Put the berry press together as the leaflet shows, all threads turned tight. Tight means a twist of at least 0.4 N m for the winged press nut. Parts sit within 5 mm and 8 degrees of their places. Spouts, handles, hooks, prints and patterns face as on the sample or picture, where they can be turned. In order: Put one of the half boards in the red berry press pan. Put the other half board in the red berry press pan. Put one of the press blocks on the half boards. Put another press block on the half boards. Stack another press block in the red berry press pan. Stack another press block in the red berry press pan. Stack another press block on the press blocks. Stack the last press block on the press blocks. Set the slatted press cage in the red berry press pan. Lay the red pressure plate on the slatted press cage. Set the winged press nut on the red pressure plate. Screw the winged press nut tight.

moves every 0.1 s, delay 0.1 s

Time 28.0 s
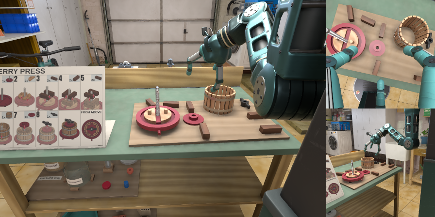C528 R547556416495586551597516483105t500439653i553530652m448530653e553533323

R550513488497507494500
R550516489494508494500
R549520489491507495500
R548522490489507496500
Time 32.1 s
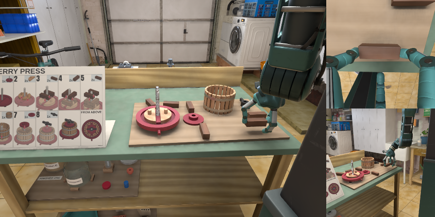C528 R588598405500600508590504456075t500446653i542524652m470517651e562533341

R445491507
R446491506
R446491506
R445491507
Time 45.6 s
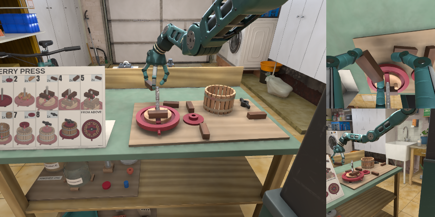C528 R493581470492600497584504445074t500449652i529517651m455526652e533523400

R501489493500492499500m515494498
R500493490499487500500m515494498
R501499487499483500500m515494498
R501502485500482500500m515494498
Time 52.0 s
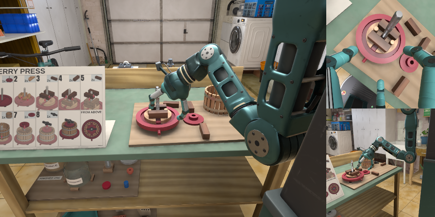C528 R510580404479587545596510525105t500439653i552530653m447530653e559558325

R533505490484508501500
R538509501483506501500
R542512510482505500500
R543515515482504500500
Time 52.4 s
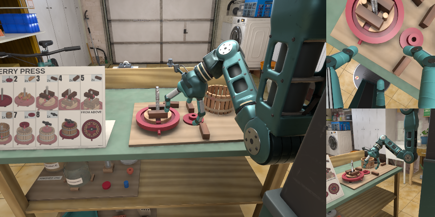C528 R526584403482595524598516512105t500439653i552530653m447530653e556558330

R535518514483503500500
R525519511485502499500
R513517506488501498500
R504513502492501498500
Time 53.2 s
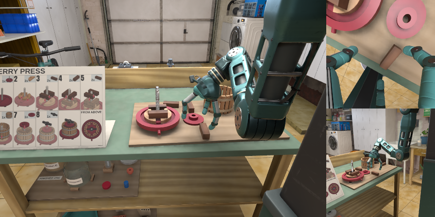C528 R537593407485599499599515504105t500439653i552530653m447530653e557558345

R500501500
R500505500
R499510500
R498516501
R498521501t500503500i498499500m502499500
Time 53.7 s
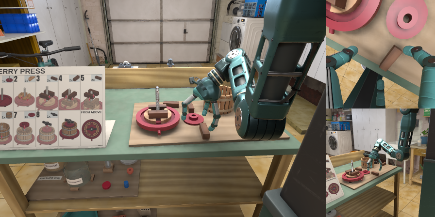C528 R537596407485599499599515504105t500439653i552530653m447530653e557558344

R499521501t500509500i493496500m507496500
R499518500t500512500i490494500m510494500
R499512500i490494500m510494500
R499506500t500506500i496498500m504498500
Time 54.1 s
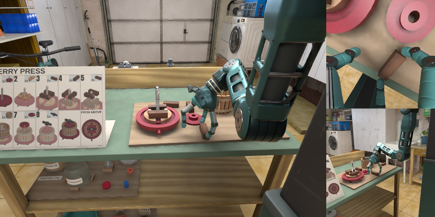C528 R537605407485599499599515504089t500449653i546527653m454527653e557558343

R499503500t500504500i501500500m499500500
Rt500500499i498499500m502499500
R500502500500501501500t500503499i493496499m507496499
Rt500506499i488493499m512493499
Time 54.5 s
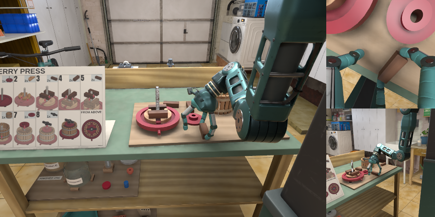C528 R536606407485599500599515504086t500453652i546527653m454527652e557558343

R500500500500500500500t500507499i487493498m513492498
Rm513493499
R499499500
R498495500t500501500
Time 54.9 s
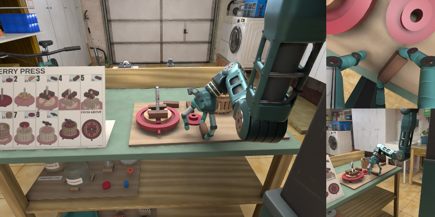C528 R536606407484599500599516504080t500459651i545526652m455526652e557558343

R496489501i488493499
R489482502
R481475503500499499500
R471472502
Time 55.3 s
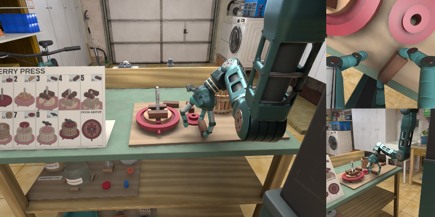C528 R533600408485599500599515504079t500460651i545526652m455526652e556558344

R463472500
R459472496500499500500
R458472494
R460473497500499500500
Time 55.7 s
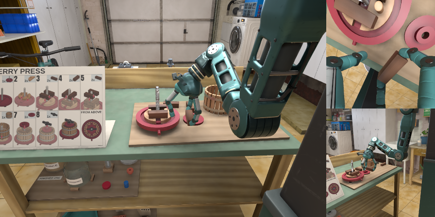C528 R517587407486599500599514505079t500460651i545526652m455526652e553557348

R463475504500499501500
R468479517
R476485529500499501500
R485492539
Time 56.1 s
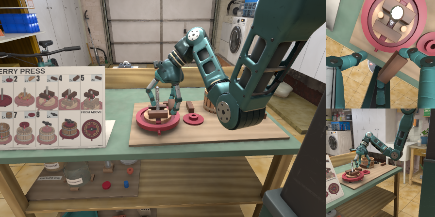C528 R501577410486599500599514507079t500460651i545526652m455526652e546554360

R493499542500499501500
R498507535
R499512524500500501500
R499513512
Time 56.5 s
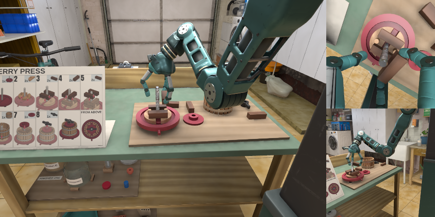C528 R498578426485599498599515508079t500460651i545526652m455526652e543549371

R499510504
R500506500
R500502500
hold
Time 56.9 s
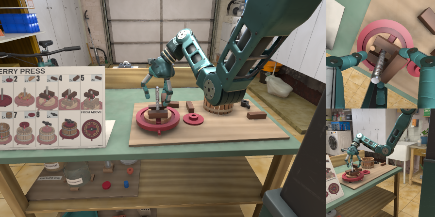C528 R497582428485599499599515507079t500460651i545526652m455526652e543549371

hold
R499504500500499500500
R499508499
R498511499500498500500
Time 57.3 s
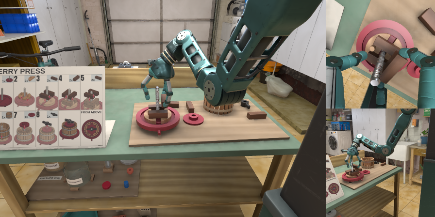C528 R497584428485599499598516508079t500460651i545526652m455526652e543549371

R498513499
R499510500
R500506500
R500503500t500495501i492496500m508496500
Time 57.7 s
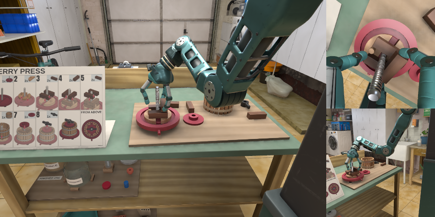C528 R496588428485599498598516510079t500460651i545526652m455526652e543549370

Rt500487501i501500500m499500500
R500501500500499500500t500482501i506504500m494503500
R500501500t500485501i507504500m493504500
Rt500492500i507504500m494504500
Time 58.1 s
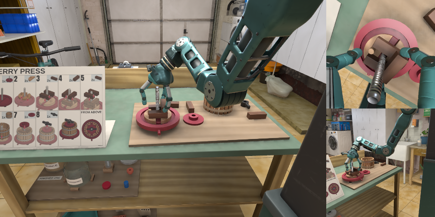C528 R496589428485599498598515511097t500443652i549528653m451528652e543549370

Ri503502500m497502500
hold
Ri499500500m501500500
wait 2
R500494500
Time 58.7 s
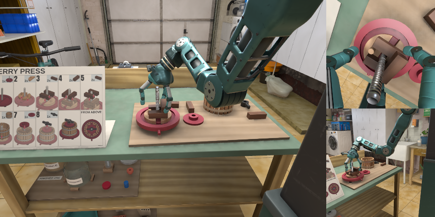C528 R496589428485599498598516511103t500441652i552530653m448530652e543549370

R501487500
R503479502502501501500
R507475505505501501500t500502500i498499500m502499500
R515476509510502501500t500508500i493496500m507496500
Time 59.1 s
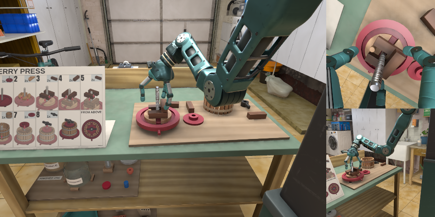C528 R497582429484599501598516510103t500441652i552530653m448530652e544549371

R523481515513502501500t500511500i490494500m510494500
R530487519515502501500t500510500i490494500m510494500
R535493523515503500500t500508500i490494500m510494500
R538500527511502497500t500510500i490494500m510494500
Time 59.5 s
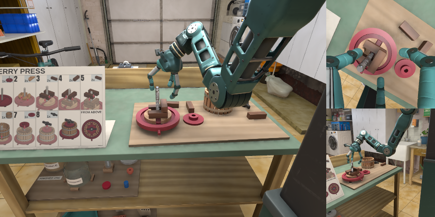C528 R508574437482596521598516510080t500452652i542524653m458524652e549551368

R539506529505501495500i494497500m506497500
R538513530497501493500t500504500i495497499m505497499
R536519529490501493500t500501500i498499500m502499500
R532523526486500493500
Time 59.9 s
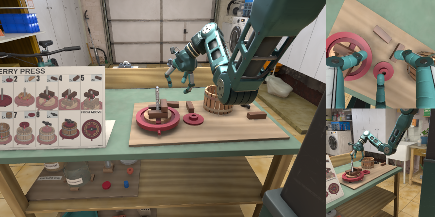C528 R525578450490596524599508509063t500460652i534520652m466520652e553546378

R527524522484500493500t500504499i495497499m504497499
R519525516487500495500t500502500i498499500m502499500
R513525510490500497500i498499500m502499500
R507521504495500498500t500504500i495497499m505497499
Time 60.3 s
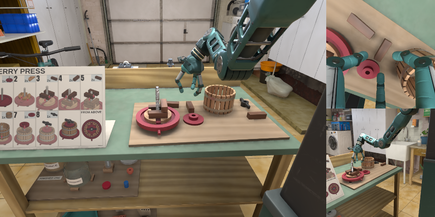C528 R535589458498600503600502508057t500462652i531518652m469518652e555535393

R503514501499500499500t500501500i499500500m501500500
R501508499t500504499i495497499m505497499
Rt500499500i503502501m497502501
hold
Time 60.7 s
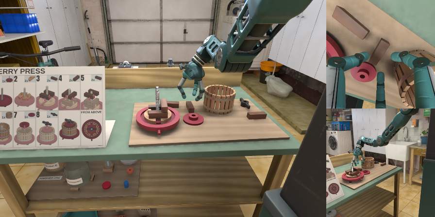C528 R537594459500600501600500508050t500465652i528516652m472516652e555534394

Rt500499501i503502501
R499500500
R499504500
R500509500499500500500
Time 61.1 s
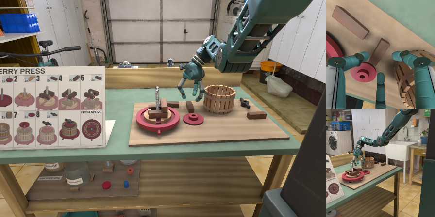C528 R537595459500600501600500508056t500464653i531518653m469518652e555534394

R500516500
R500521500t500503500i497498500m502499500
R500521500t500509500i492496500m507496500
R500517500500501500500t500506500i495497500m505497500
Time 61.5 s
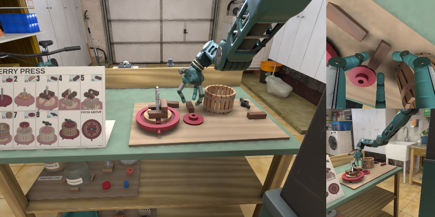C528 R537602459500600500600500508053t500466653i530517653m469518652e555532396

R500512500t500504498i494497498m506497498
R500506500t500502500i498499500m501499500
R500502500t500504500i496498500m504498500
Rt500503501
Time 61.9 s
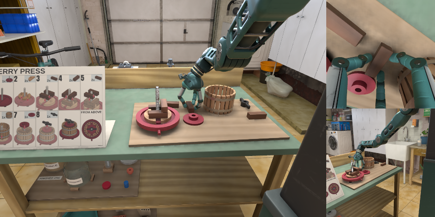C528 R537607459500600500600500507040t500472652i524514652m475515652e555531397

Rt500503500
Rt500502499i498499499
Rt500505498i494496498m505497498
Rt500508497i490494496m510494496
Rt500509496i489494495m510494495
R498495500t500510497
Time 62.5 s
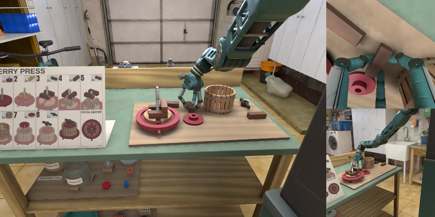C528 R537607459500600500600500507034t500474652i521512652m479512651e555531397

R495489499i490494496m508495497
R487481498
R478475496
R467472497
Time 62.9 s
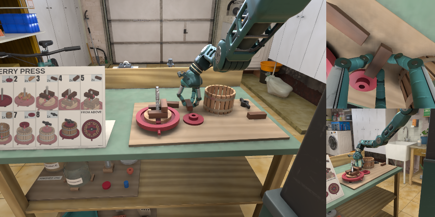C528 R533600458500600500600500507032t500473653i520511651m480512651e553534394

R459472498
R456472501
R455472504
R455471506
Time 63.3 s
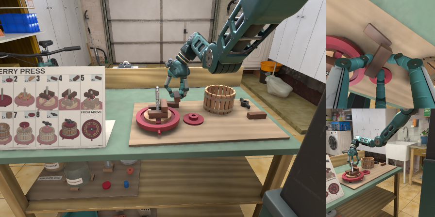C528 R515588457500600500600500507032t500473653i520511652m480511651e543532394

R456472504
R457472499
R458474493
R462477483
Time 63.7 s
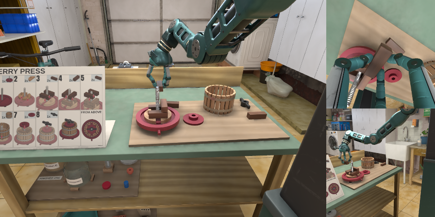C528 R496576457500600500600500507031t500473653i520511652m480511651e533526397

R468481473
R477487462i492494496m506496497
R486492455
R494499454
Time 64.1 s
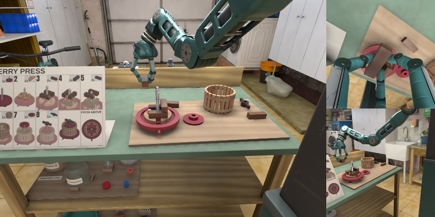C528 R483569444500600500600500507032t500473653i520511651m480511651e529534387

R500505459
R507514472i492494496m506495497
R512521485i492494496m506495497
R515525495i492494497m506495498
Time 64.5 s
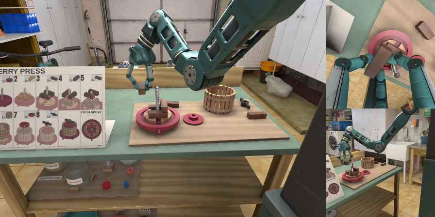C528 R485572428500600500600500507031t500473653i520511651m480511651e532543377

R515526500i493494497m506495498
R512520501t500511496i493494497m506495498
R508513500i492494496m506495497
R504506500t500510496i493494496m505495497
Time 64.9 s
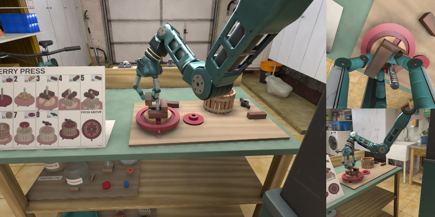C528 R490582428500600500600500507032t500473653i520511652m480511651e536546373

Ri493494496m505495497
Ri494494497m505496497
Ri493494497m505495497
R500500500i493494496m506495497
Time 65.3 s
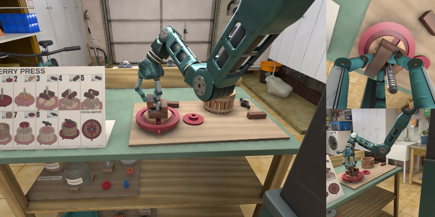C528 R491583428500600500600500507032t500473653i520511652m480511651e536546373

R501503500i493493496m506495497
R501507500500499500500i493493496m506495497
R502511500t500511496i493493497m506495498
R502513501i493493497m506495498
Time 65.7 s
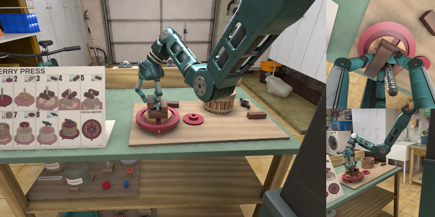C528 R491585428500600500600500508031t500473653i520511651m480511651e537547373

R501511501i493493497m506495497
R500506500t500508497i495495497m504496498
R500503500t500503499i498498499m501499499
Rt500499500i501500500m499500500
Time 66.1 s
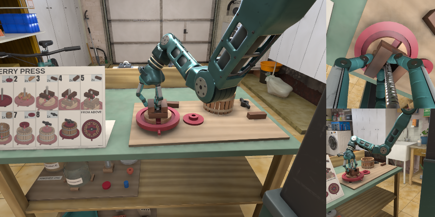C528 R492589428500600500600500508032t500473653i520511652m480511651e537547372

Rt500499500i501501500m499501500
Rt500498500i502501500m498501500
Rt500498500i502501500m498501500
Rt500495500i506503500m495503500
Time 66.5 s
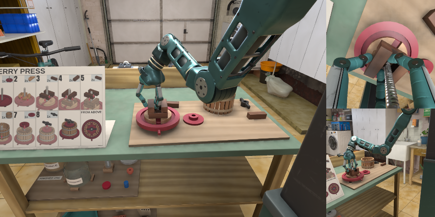C528 R492589428500600500600500508036t500471653i521512652m479512651e537547372

Rm495503501
Rt500498500m495503501
Ri503502501
hold
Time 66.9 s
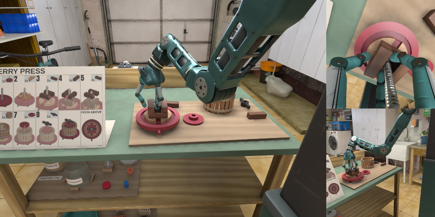C528 R492589428500600500600500508047t500467653i527516652m473516652e537547372

hold
R500494500
R500486500
R500477500
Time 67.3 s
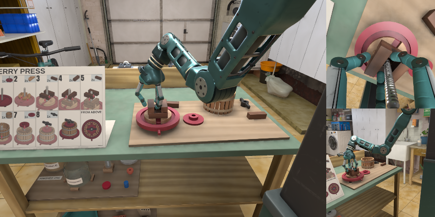C528 R492587428500600500600500508048t500467653i528516653m473516652e537547373

R500469500t500498500i502501500m497502501
R500463500501499500500t500492500i507504500m493504501
R501461501503499500500t500487500i512507500m488507500
R503466503506499502500t500484500i515509500m485508500
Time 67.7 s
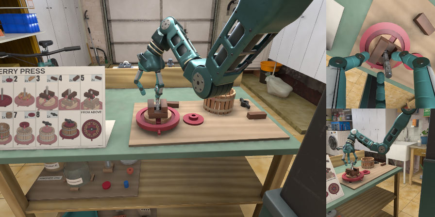C528 R492571429499600502600501509062t500460653i534519653m467519653e535544376

R504473505510498504500t500483500i516509500m484509500
R506480507514497505500t500484500i515508500m485509500
R507484508516497506500
R507486509517497506500
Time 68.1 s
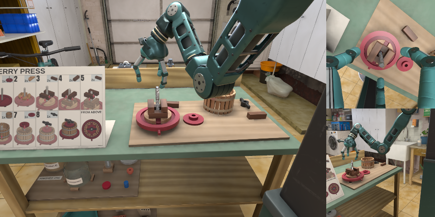C528 R494561432491597521599506514101t500441653i551529653m449529653e538546374

R507487510517496505500
R509488512517495505500
R510489514517494504500
R512492517516493502500
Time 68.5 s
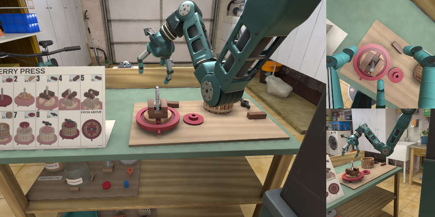C528 R497556438481588544597510523105t500439653i553530653m447530653e543550369

R514497521515493500500
R516510526511493495500
R517521529508494490500
R517532529505497486500
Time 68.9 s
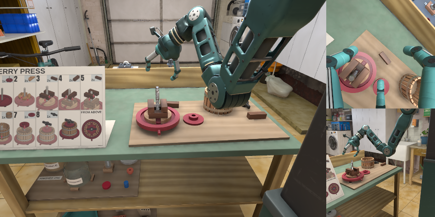C528 R504559449480580557594499534105t500439653i553530653m447530653e546550370

R515541526503500484500
R512545523503502484500
R511546520504502485500
R509544517504502489500
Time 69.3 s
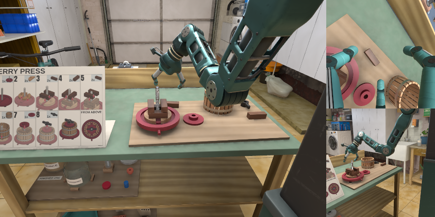C528 R510578460499579562591475532105t500439653i553530653m447530653e545549371

R506538514503502492500
R504527510
R502516506501501498500
R501508502
